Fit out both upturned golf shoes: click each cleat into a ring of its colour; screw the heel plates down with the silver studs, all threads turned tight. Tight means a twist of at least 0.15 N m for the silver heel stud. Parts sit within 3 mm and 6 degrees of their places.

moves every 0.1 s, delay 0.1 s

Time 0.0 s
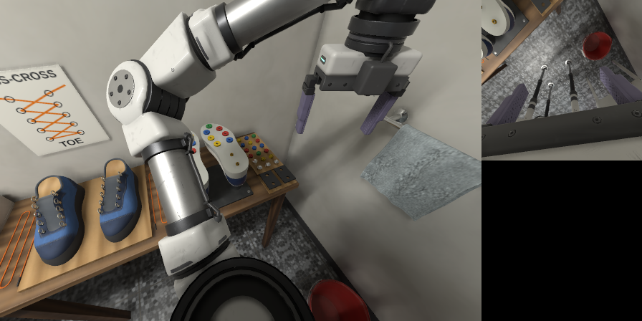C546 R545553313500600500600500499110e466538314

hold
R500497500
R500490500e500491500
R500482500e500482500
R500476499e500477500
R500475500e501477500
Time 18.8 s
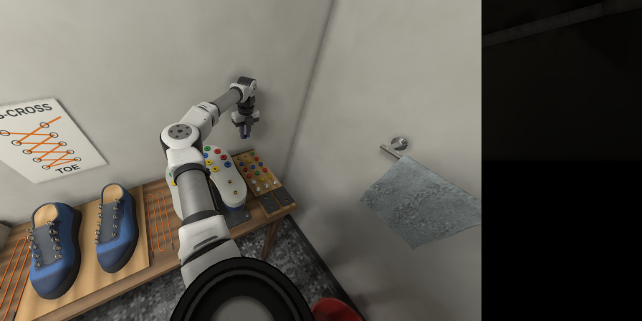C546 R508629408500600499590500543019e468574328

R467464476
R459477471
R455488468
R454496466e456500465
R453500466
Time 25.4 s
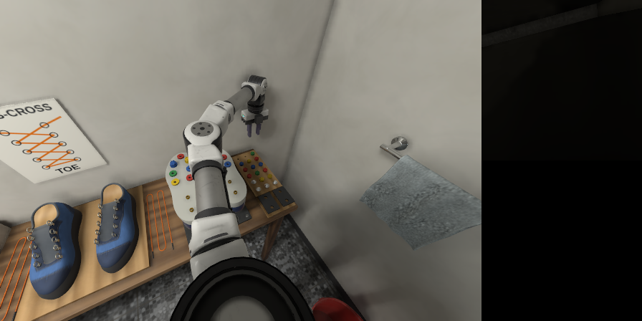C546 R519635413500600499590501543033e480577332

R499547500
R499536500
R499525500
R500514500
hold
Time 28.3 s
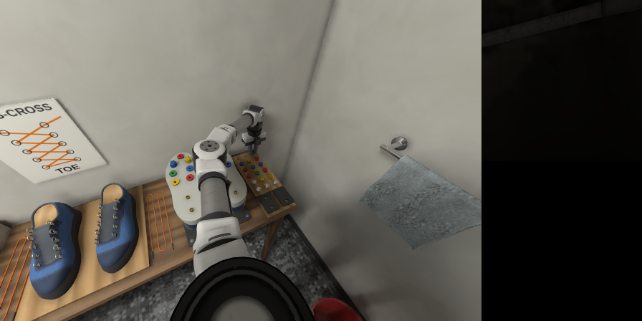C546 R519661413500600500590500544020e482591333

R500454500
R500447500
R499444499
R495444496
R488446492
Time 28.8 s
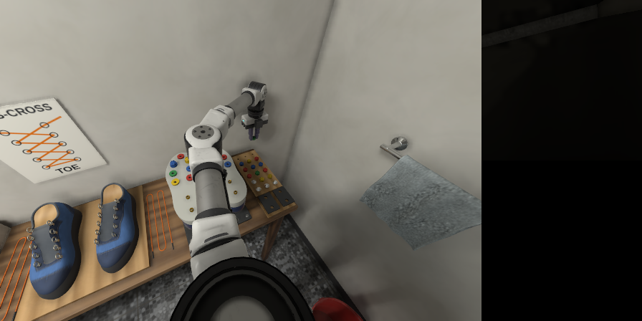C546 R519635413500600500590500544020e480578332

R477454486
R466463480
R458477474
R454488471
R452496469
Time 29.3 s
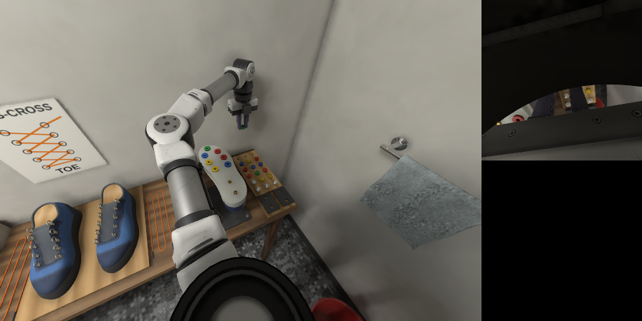C546 R503616403500600500590500544020e464567325

R452499469
R452501469
R453502470
R457505473
R464508478
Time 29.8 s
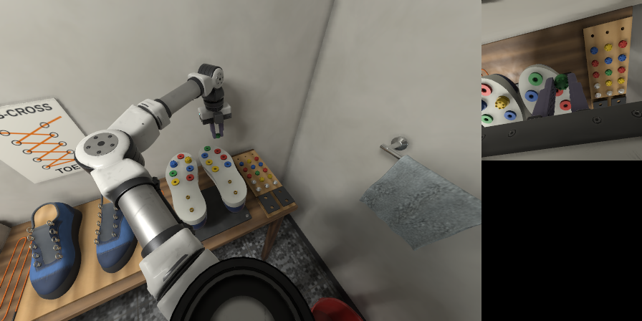C546 R480615388500600500590500544020e441565308

R476511486
R488511492
R496507497
hold
R500500500
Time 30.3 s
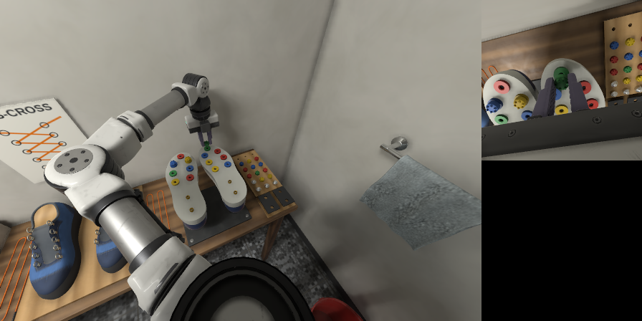C546 R469620381500600500590500544020e433568299

hold
R500501500
R500505500
R500510500
R500511500
R499509500
R500507500
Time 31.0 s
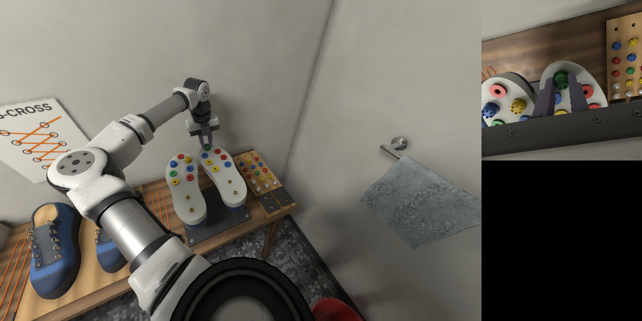C546 R469624381500600499590500544020e432569299

R500508500
R500510500
R500514500
hold
hold
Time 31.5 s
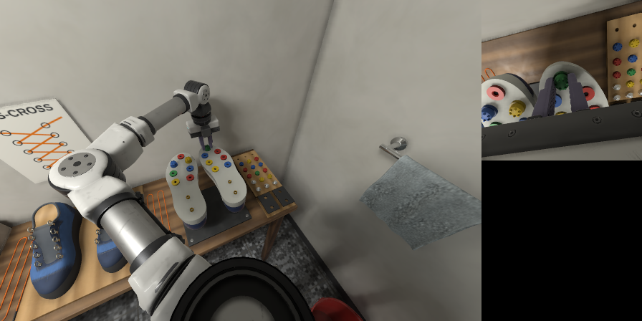C546 R468625382500600500590500544020e432570300

R500506500499501499500
R500500500
R500499500
R500499500500500500500
hold
hold
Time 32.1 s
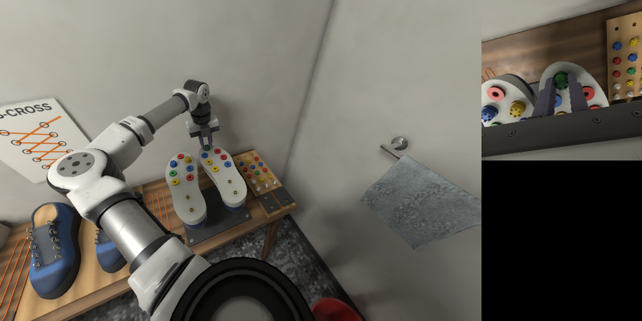C546 R469624381500600500590500543020e432570299

R500499500500500500513
hold
hold
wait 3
R501495501
R503487501
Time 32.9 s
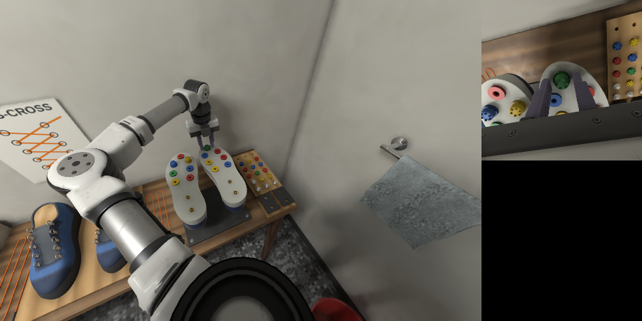C546 R469624381500600500590500543033e432570299

R512481504
R525480509
R537485514
R544492517
R546500517
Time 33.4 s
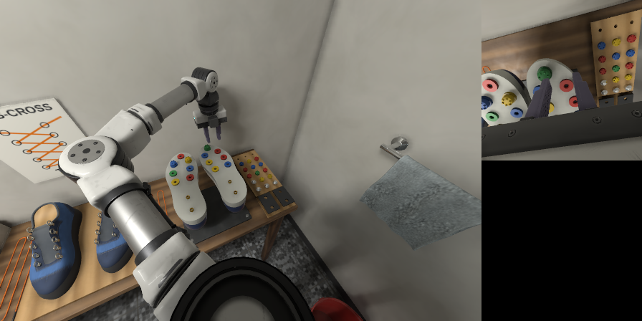C546 R478616385500600500590500543033e438566305

R545508517
R541519515
R534531513
R524541509
R514546505
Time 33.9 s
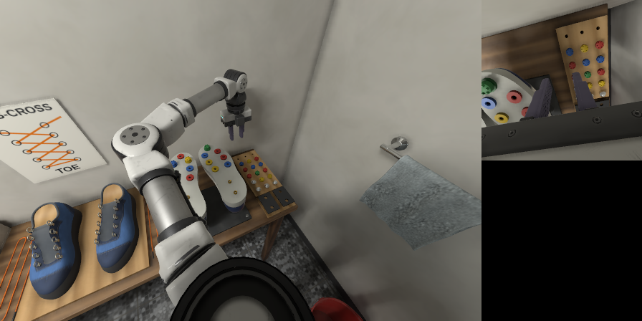C546 R500623393500600499590500543033e452569318

R507549502
R502550501
R501548500
R500542500
R500532500
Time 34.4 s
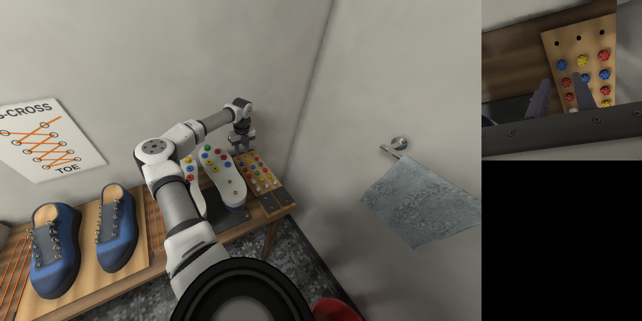C546 R504648395500600499590500543033e454581321

R500522500
R500513500
hold
hold
hold
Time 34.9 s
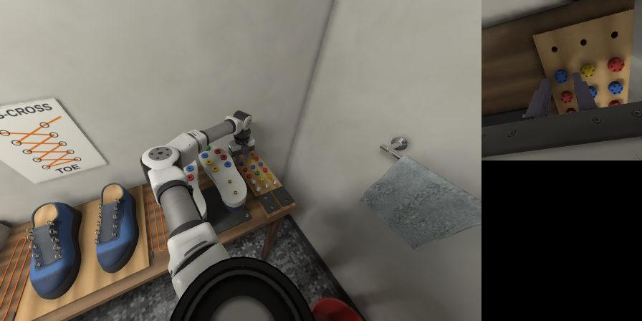C546 R504659395500600500590500543033e454587321

hold
R499507500
R499513500
R500513499
R500509499
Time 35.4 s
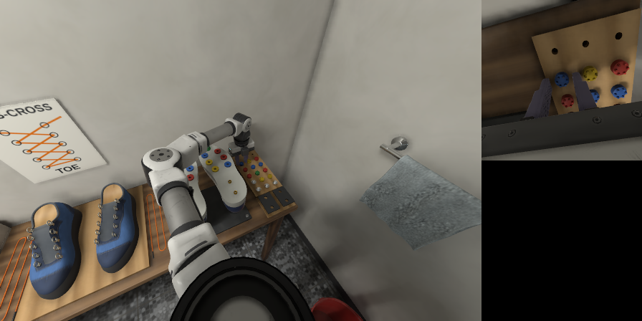C546 R504662395500600500590500543033e454588321

hold
hold
R500500500500500500467
hold
hold
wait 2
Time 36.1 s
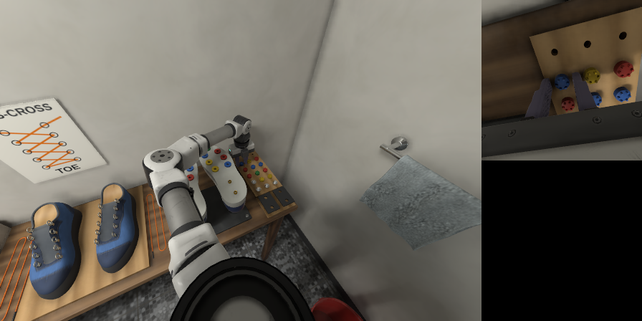C546 R504664394500600500590500543033e455589321

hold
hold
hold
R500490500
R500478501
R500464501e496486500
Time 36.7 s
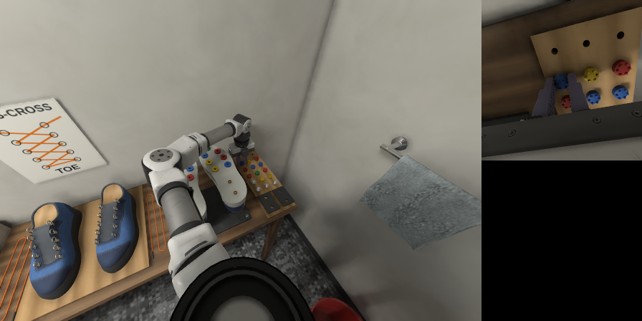C546 R504661394500600500590500543020e454588321

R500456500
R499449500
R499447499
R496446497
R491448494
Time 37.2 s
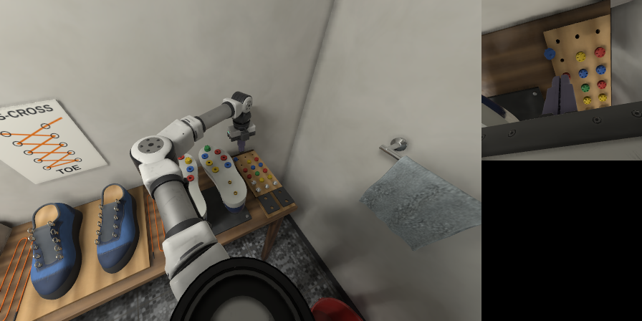C546 R504637394500600500590500543000e453578320

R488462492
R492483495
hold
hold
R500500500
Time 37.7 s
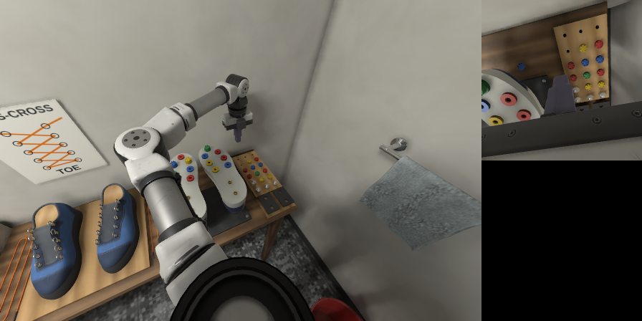C546 R500624392500600500590500543000e450570317

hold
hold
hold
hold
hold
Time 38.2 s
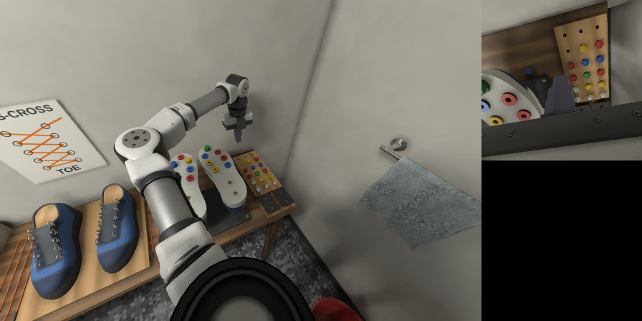C546 R500624392500600500590500543000e450570317

R501500499500499500533
R504501496500492500500
R508501493500485500500
R512501488500482500500
R516502484500481500500
R519502482500481500500
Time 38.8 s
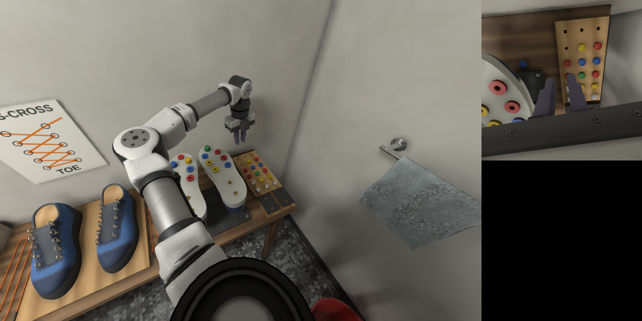C546 R503625389500600500581500558026e450570317

R520502482500481500500
R518502483500481500500
R515502485500481499500
R511501490500481499500
R507501493499482500500
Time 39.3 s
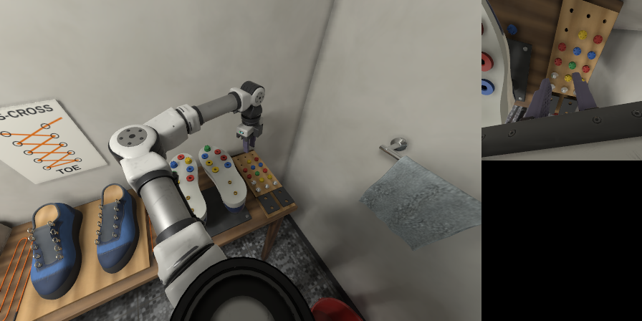C546 R513626380500600500556500583033e449568316

R504501496499489500500
R501500499
hold
hold
hold
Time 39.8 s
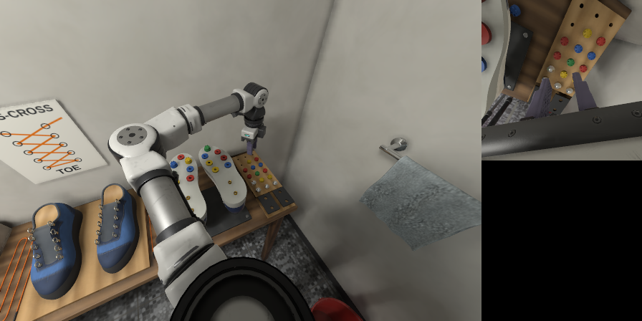C546 R514626378500600499541501591033e450567316

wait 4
R497503501500494505503
R493506503499488510500
R491510505498486512500
R489513506498485512500
R488515507499485512500
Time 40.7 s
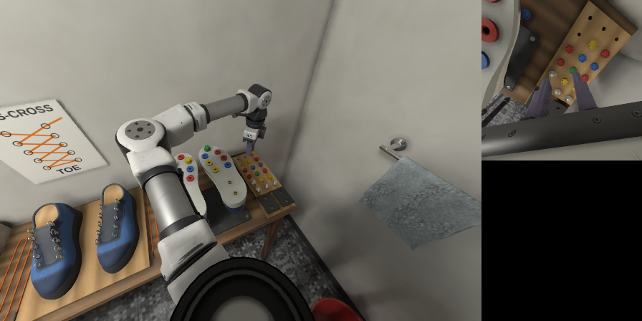C546 R512628379489599497528506596033e454565319

R487516507499486512500
R487516507498486512500
R487516507498486512500
R488516507499486512500
R488516506499485512500
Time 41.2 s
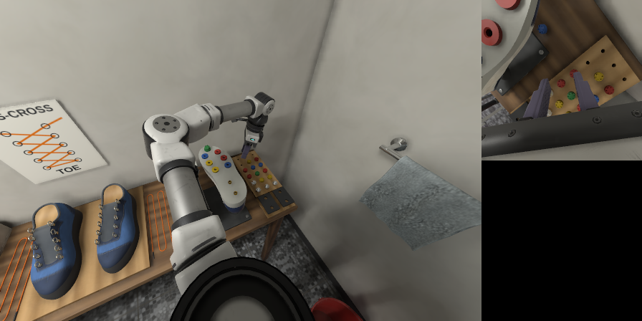C546 R505637383469594488500512599036e463567324

R488516505498485512500
R487516504498486512500
R486516502499486512500e520508509
R485515501499486512500e521504508
R485514499499486512500
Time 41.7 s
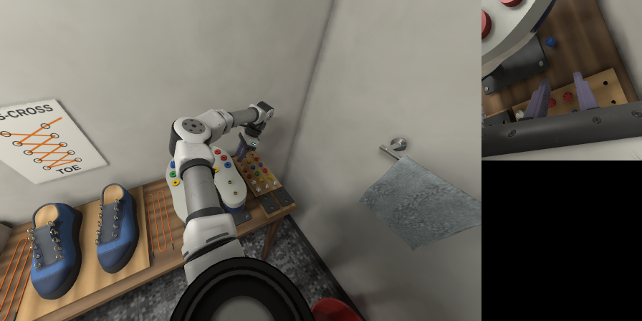C546 R498645385454585475470512595036e474572330

R485513496498486512500
R484514493498486512500
R485512492498486512500
R487510491499486511500
R489508492499488510500
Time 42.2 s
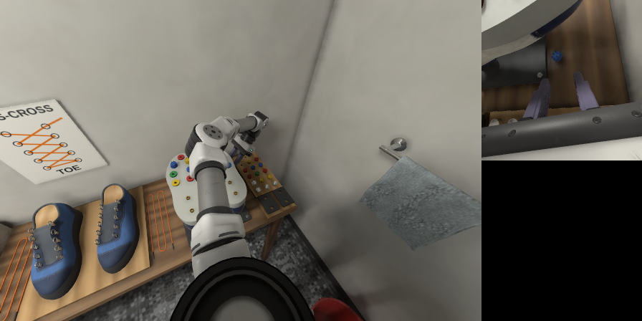C546 R490653383445573459445506583036e482579333

R492506494499493507500
R495504496
R498502498
hold
R500500500
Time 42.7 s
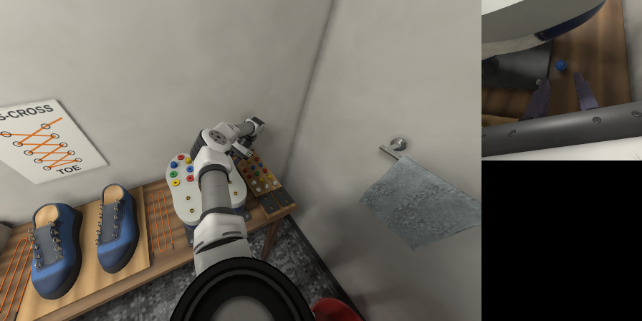C546 R486656380443566451435500576036e483583333

hold
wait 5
R496503497500501500492
R492507493500503500500
R489509491499504501500
R489510490499504501500
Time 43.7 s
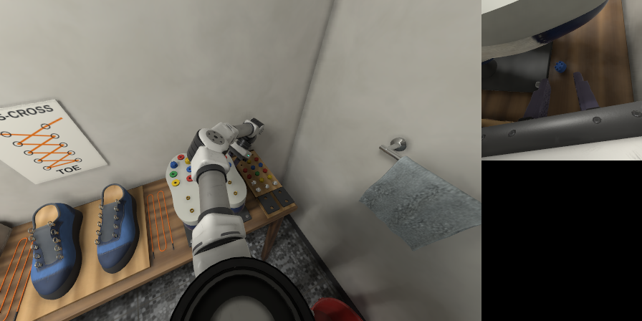C546 R485657379443567452436500577036e481582333

R490510490499504501500
R491508492
R493506494500502500500
R495505495
hold
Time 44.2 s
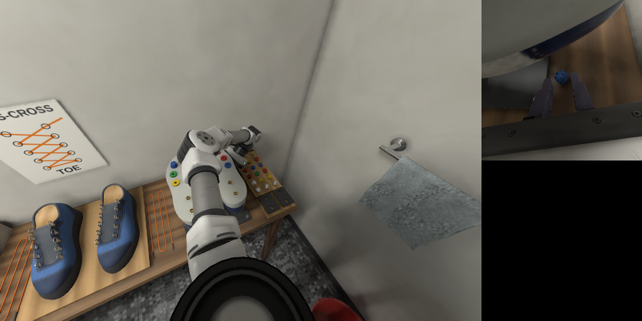C546 R480662374439565455441500581028e475582331

hold
R500500500
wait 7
R496504497
R493508495
R493508495
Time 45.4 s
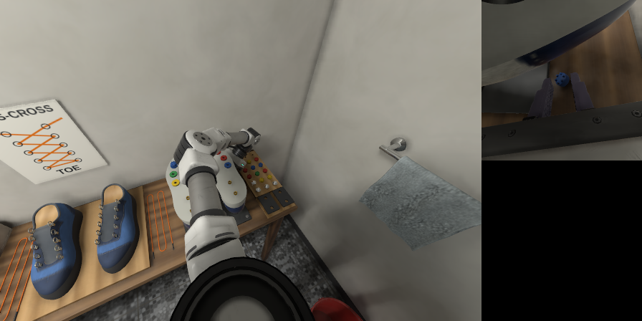C546 R478663373439565456442500581028e474582331

R495506496
R497504498
R498502499
hold
R500500499500500500495
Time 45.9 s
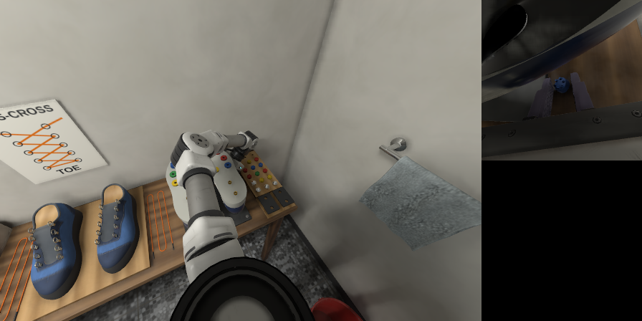C546 R476666371439565456442500581028e472583330

hold
R500500500
hold
hold
R500500500500500500495
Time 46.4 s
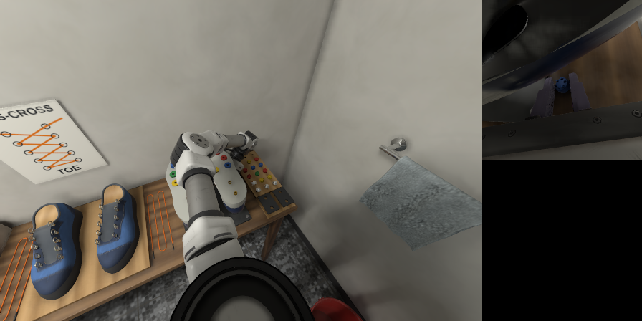C546 R476666371439565456442500581024e472583330

hold
hold
R500500500500500500505
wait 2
R503497502
R506494504
R509490506
R512488508
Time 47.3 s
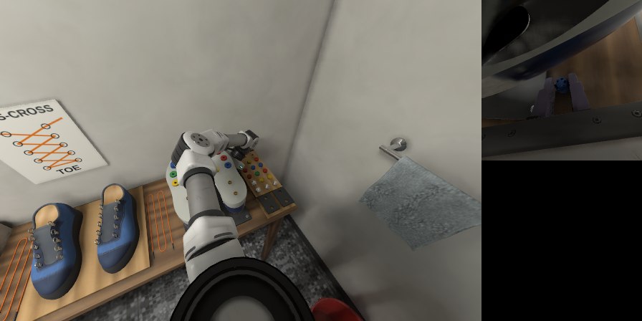C546 R477665372439565456442500581022e473583330

R515485511500502500500
R517483514500505500500
R519483517500510500500
R521486520500514501500
R523489521500516501500
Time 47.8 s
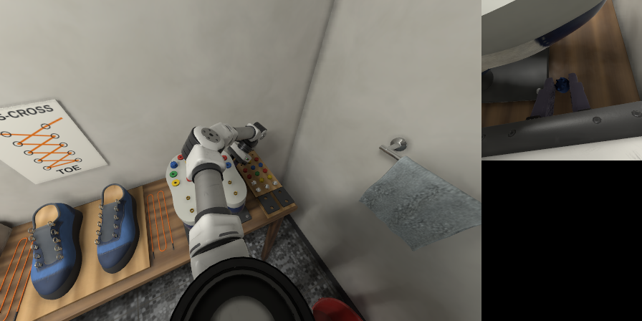C546 R485657378436566460448501585022e480580332

R524493522500517500500
R523499521500517500500
R521505519500517500500
R518510515500517500500
R514511512500517500500
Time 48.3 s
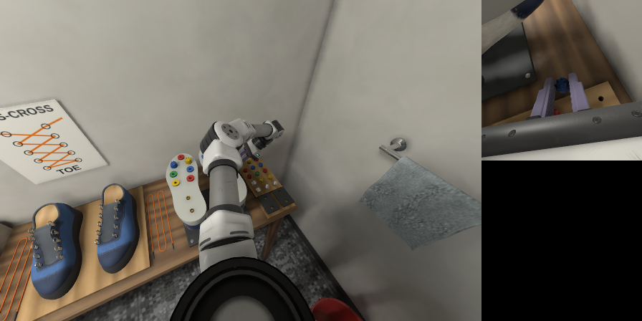C546 R497655389426565481476501597022e492578335

R510511509500518500500
R507509507500516499500
R504505504500510499500
hold
hold
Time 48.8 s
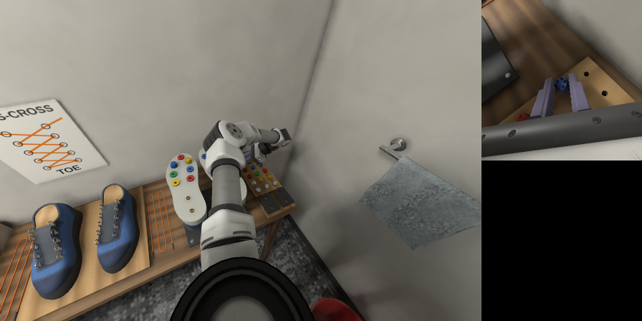C546 R503659394425566502504501600022e493577335

hold
R499505499
R498510499501500500500
R499510500
R500506500500500500510
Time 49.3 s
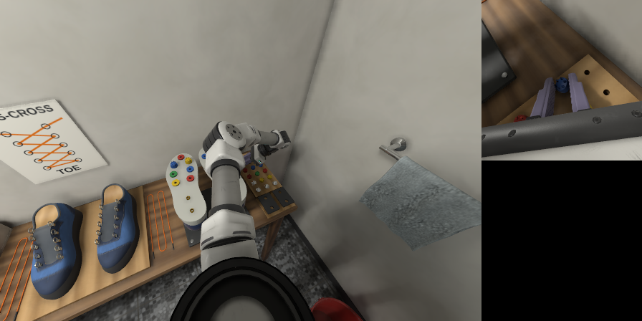C546 R502662394425566503504500600022e493578335

R500502500500500500509
hold
R500500500
hold
hold
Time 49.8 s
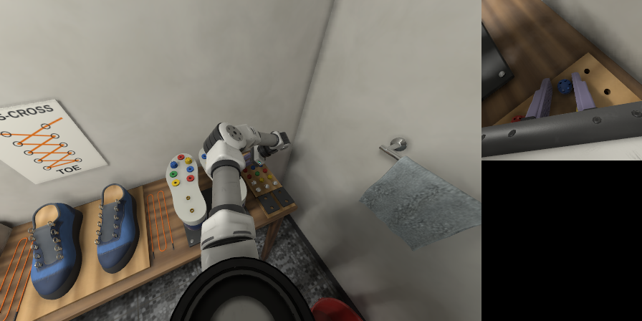C546 R502663394425566503504500600031e493579335

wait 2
R500498500500501499500
R501497500499502497500
R502496500497505492500
R503497501495508487500
R502497501495509485500
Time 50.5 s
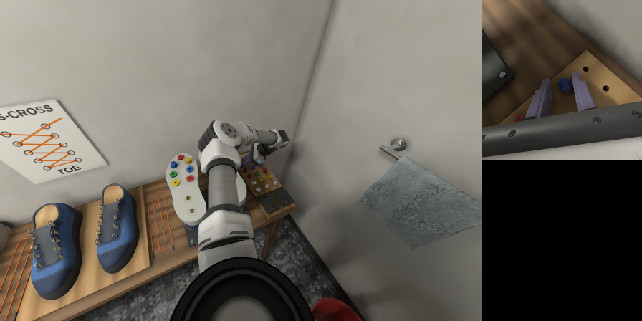C546 R503662394430572505509502600031e490577334

R503497501495510485500
R503497500495510484500
R503497501495510484500
R501497501495510484500
R500497501494510484500
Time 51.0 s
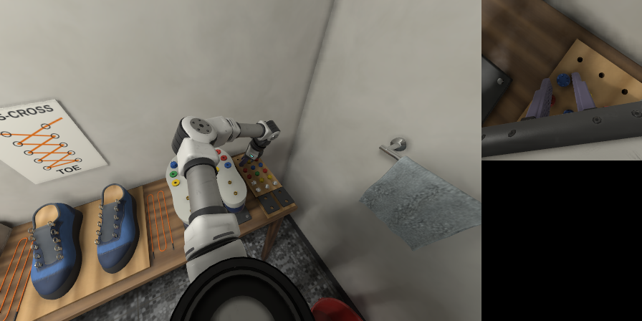C546 R504660394455589508529506596031e475572330

R499499501494509485500
R499501501495509485500
R499501501495510484500
R499501500495510484500
R500502499495510485500
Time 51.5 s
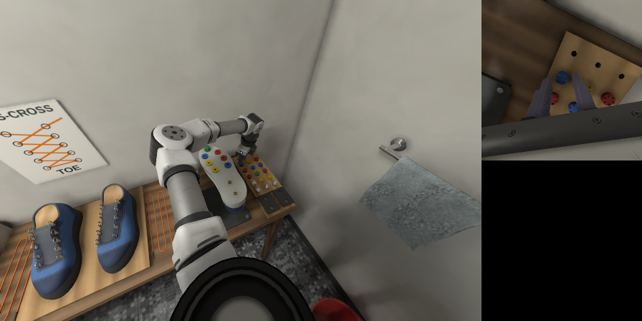C546 R504660395483599504547504588031e462574325

R500502500495509486500
R500501500497505491500
R500500500499502496500
hold
hold
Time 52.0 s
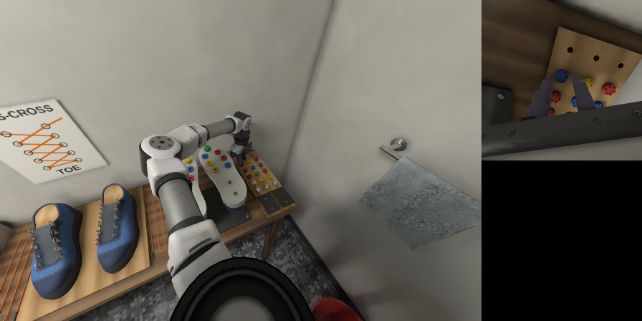C546 R504660394500600500557500582031e456579322

R500508499
R500514499
R500514499
R500509500
hold
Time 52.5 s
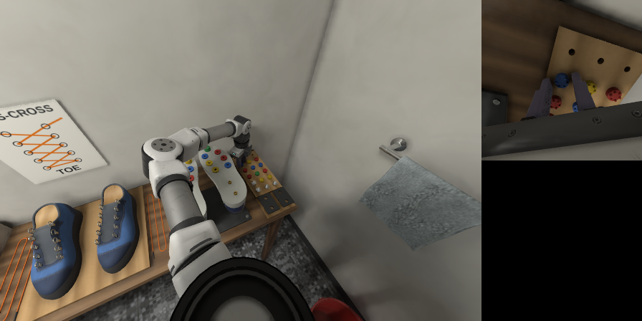C546 R504664394500600500556500583031e456581322

hold
R500500500500500500469
hold
hold
hold
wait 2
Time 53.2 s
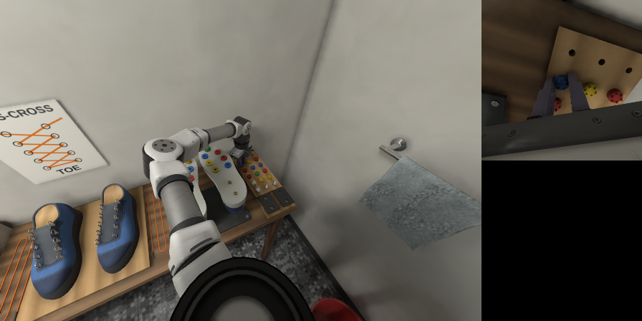C546 R504665394500600500556500583021e456582322

hold
hold
R500490500500503500500
R500478500500506500500
R500464500500508500500
R500456500500508500500
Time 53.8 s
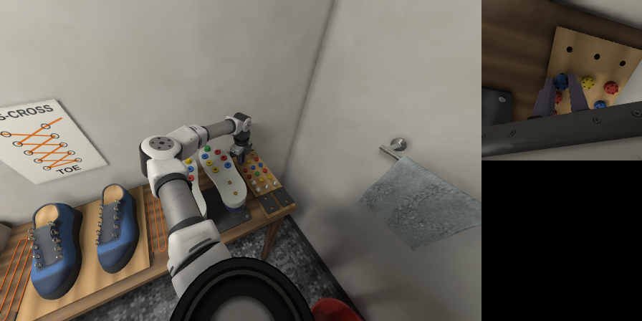C546 R504659394500600500561500579020e456579322

R500449500499508500500
R499447499499508500500
R496446497500508500500
R491448494500508500500
R481453488500508500500
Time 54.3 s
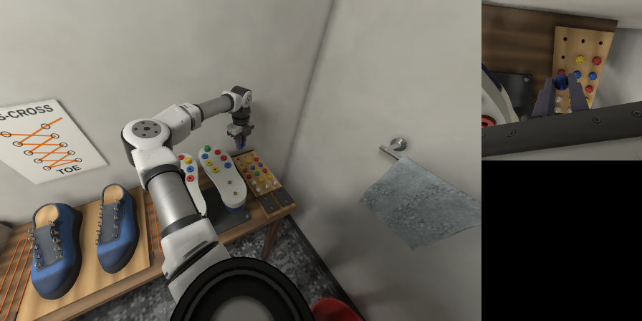C546 R503632393500600500572500569020e454566319

R472460482500507500500
R463473476499507500500
R457485473499508500500
R455495471500508500500
R455500471500508500500
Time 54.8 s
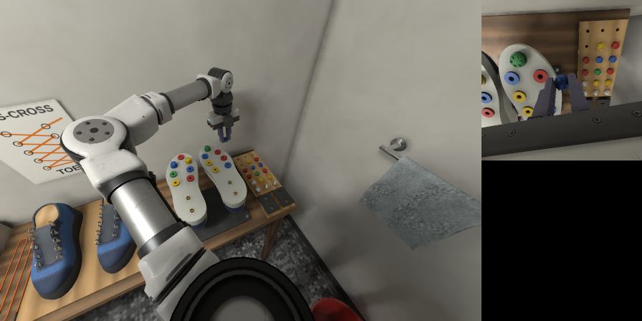C546 R485616382500600500581500558020e442557306

R459505474499508500500
R467508479499508500500
R479511486500507501500
R489511493500507501500
R496507497
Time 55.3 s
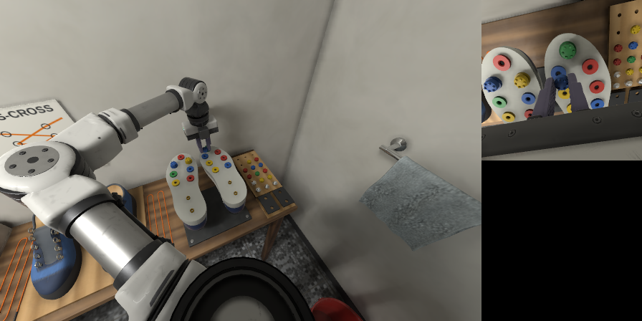C546 R468620371500600500589500546020e429558290

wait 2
R500500500
R500501500
R499506501
R499510501
R499510501
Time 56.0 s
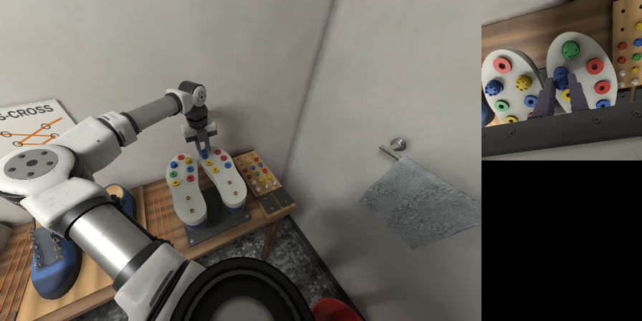C546 R467622371500600500590500544020e428560290

R499508501500501500500
R500508500
R500508500
R500511500
R500514500
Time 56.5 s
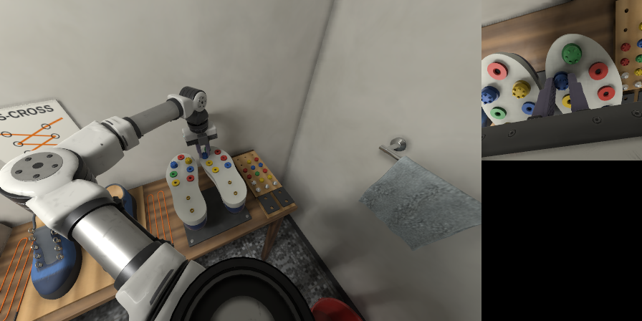C546 R467625371500600500590500543020e428562290

R500515500
hold
hold
R499507500
R499501500
R499499500
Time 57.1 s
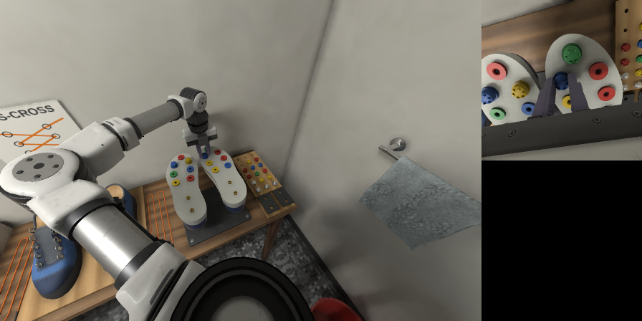C546 R467626371500600500590500543020e428562291

hold
hold
R500499500500499500513
hold
hold
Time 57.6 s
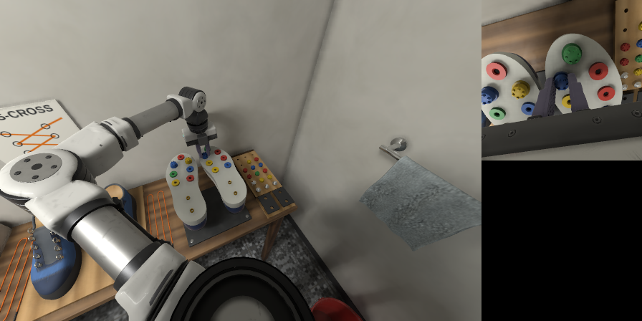C546 R467626371501600500590499543020e428562290

hold
hold
hold
R501496501
R504487502
R513481508
